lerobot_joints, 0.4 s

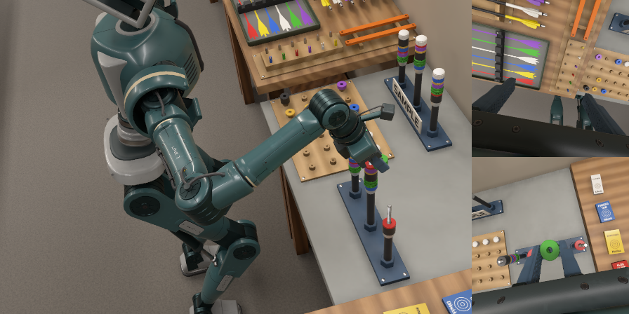R joints 97 86 -75 97 -92 84 11, 466 -499 1078, 48 1 -88, 1 -100 -1, 29. L joints 136 38 -123 69 -57 102 -156, 507 303 1176, 0 0 -100, 0 -100 0, 110. Torso joints 361. Base. Camera 139 -1327 2049, 3 70 -72, 97 -20 -16
{"right_j1.pos": 96.9, "right_j2.pos": 86.1, "right_j3.pos": -74.6, "right_j4.pos": 96.9, "right_j5.pos": -91.7, "right_j6.pos": 83.5, "right_j7.pos": 10.7, "right_grip.pos": 26, "left_j1.pos": 136.3, "left_j2.pos": 37.9, "left_j3.pos": -122.9, "left_j4.pos": 69.0, "left_j5.pos": -57.0, "left_j6.pos": 101.6, "left_j7.pos": -155.9, "left_grip.pos": 100, "t1.pos": 361.2, "forward.pos": 0.0, "left.pos": 0.0, "turn_left.pos": 0.0}

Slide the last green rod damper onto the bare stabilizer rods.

{"right_j1.pos": 91.7, "right_j2.pos": 89.7, "right_j3.pos": -76.7, "right_j4.pos": 88.5, "right_j5.pos": -89.6, "right_j6.pos": 75.9, "right_j7.pos": -1.4, "right_grip.pos": 23, "left_j1.pos": 136.3, "left_j2.pos": 37.9, "left_j3.pos": -122.9, "left_j4.pos": 69.0, "left_j5.pos": -57.0, "left_j6.pos": 101.6, "left_j7.pos": -156.0, "left_grip.pos": 100, "t1.pos": 361.2, "forward.pos": 0.0, "left.pos": 0.0, "turn_left.pos": 0.0}
